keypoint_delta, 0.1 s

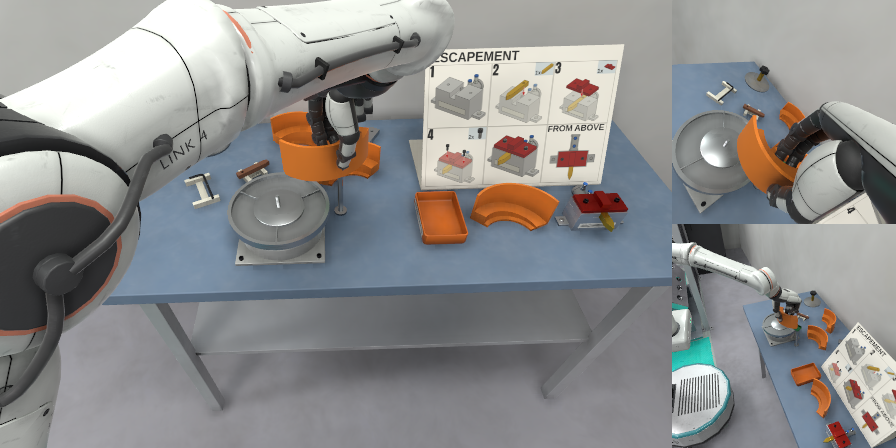R -6 451 576, 0 100 0, -44 0 90, 27, tips 21 43 176, 33 92 178, 9 91 178, -15 60 80, -31 59 73. Base. Camera 1538, -1 74 67, 100 1 0

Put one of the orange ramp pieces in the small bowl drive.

R490502500494500513498500482t503534488i498484495m499482493r500500500l501500501 B500500500
